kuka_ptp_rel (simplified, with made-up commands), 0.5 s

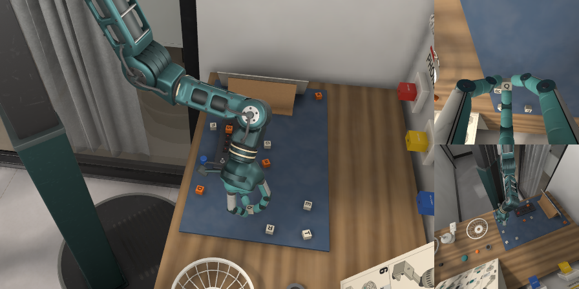R joints 58 16 73 -40 -89 -68, 238 -394 57, 9 -21 -97, 96 28 2, 18, tips 0 -17 152, 15 9 152, -15 9 152. Torso joints 811. Base. Camera -122 -846 932, 34 57 -75, 85 -53 -1

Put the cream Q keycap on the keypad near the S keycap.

PTP_REL {A1 -4.46, A2 -14.65, A3 21.37, A4 23.06, A5 -7.00, A6 48.46}
GRIP(2.7)
SET_thumb({thumb_x 0.0, thumb_y 1.6, thumb_z -1.1})
SET_index({index_x -1.9, index_y -1.7, index_z -0.8})
SET_middle({middle_x 2.5, middle_y -2.0, middle_z -1.3})
